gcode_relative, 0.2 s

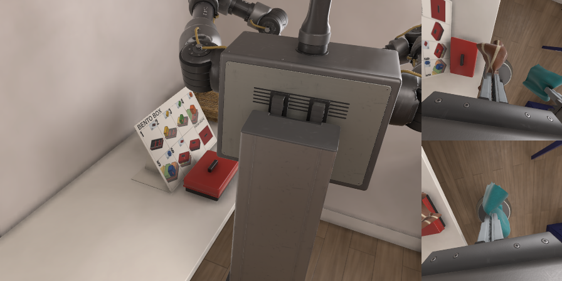R 369 -79 264, 0 0 -100, -7 -100 0, 3. L 438 160 361, 1 0 -100, -6 -100 0, 4. Base. Camera -765 -63 977, 79 28 -54, 35 -94 2

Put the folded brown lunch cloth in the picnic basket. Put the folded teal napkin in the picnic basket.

T1 G91 G1 X0.0 Y0.0 Z0.0 A0.0 B0.0 C0.0 S0.0
T2 G91 G1 X0.0 Y0.0 Z0.0 A0.0 B0.0 C0.0 S5.5
M100 (base) 47.1 0.0 -0.1
